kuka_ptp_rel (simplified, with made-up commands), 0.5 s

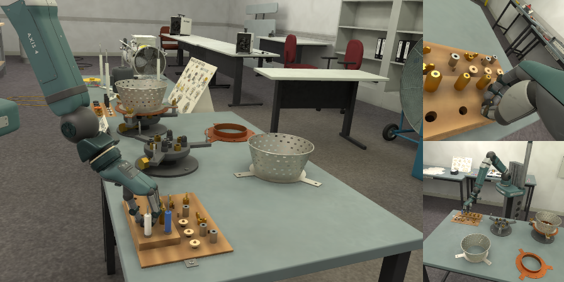R joints -14 41 116 -18 9, 589 152 34, 4 11 -99, 99 12 5, 10, tips 15 35 124, 24 59 125, 6 60 125. Torso joints 640. Base. Camera 1054 -402 459, -46 83 -32, 86 50 5

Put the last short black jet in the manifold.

PTP_REL {A1 -0.59, A2 -5.19, A3 1.95, A4 3.25, A5 0.06}
GRIP(0.0)
SET_middle({middle_x -0.3, middle_y -1.2, middle_z -0.4})
